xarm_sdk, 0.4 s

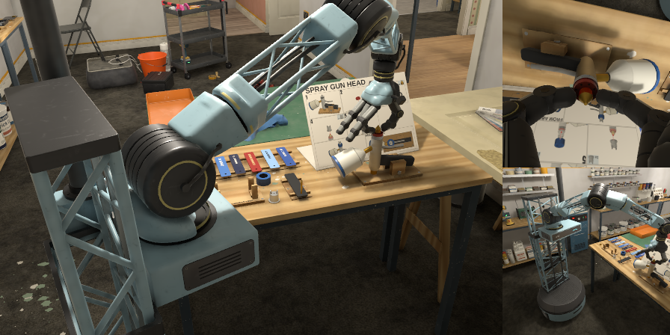R 872 297 974, 0 0 -100, -99 16 0, 24, tips 0 -25 157, 30 124 157, 0 23 160, -30 124 157. Base. Camera -149 -696 1628, 42 76 -49, 87 -50 -4
arm.set_servo_cartesian([871.6, 297.5, 974.5, 179.8, 0.1, -99.3])
arm.set_gripper_position(135)
arm.move_thumb(0.0, -24.9, 157.3)
arm.move_index(30.3, 124.4, 156.7)
arm.move_middle(0.0, 22.6, 160.1)
arm.move_ring(-30.3, 124.3, 157.2)
base.move(0.0, 0.0, 0.0)

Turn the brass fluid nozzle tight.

arm.set_servo_cartesian([871.2, 299.8, 974.7, 179.1, 0.0, -99.9])
arm.set_gripper_position(93)
arm.move_thumb(0.0, -19.9, 158.3)
arm.move_index(30.3, 124.1, 157.1)
arm.move_middle(0.0, 17.6, 160.1)
arm.move_ring(-30.3, 124.4, 157.2)
